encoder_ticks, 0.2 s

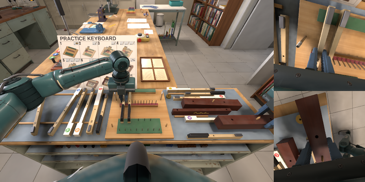R joints 105 92 -110 105 88 -85 -78, 354 -492 91, 0 0 -100, -100 -1 0, 40. L joints 73 21 -78 87 74 -95 -116, 484 64 61, 0 0 -100, 0 -100 0, 11. Torso joints 357. Base. Head 0 45. Camera 111 0 487, 71 0 -70, 0 -100 0
3240,3098,794,3244,3049,1082,1165,40,2879,2292,1160,3043,2890,971,728,11,357,0,0,2048,2049,2557

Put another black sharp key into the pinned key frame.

3207,3096,774,3203,3042,1137,1128,0,2879,2292,1160,3044,2890,971,728,0,357,0,0,2048,2050,2556
